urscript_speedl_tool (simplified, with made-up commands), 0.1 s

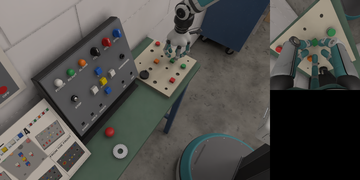R 219 773 740, 0 100 0, -59 0 -81, 35, tips 0 -25 146, 24 -8 147, 15 20 146, -15 20 147, -25 -8 147. Base. Camera 831, 3 83 56, 100 -4 0

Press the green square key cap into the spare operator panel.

speedl(in_tool([0.000, 0.000, 0.000, 0.00, 0.00, 0.00]), a=5)
rq_move(199)
set_thumb([0.000, 0.000, 0.000])
set_index([0.000, 0.000, 0.000])
set_middle([0.000, 0.000, 0.000])
set_ring([0.000, 0.000, 0.000])
set_little([0.000, 0.000, 0.000])
set_base([0.000, 0.000, 0.00])
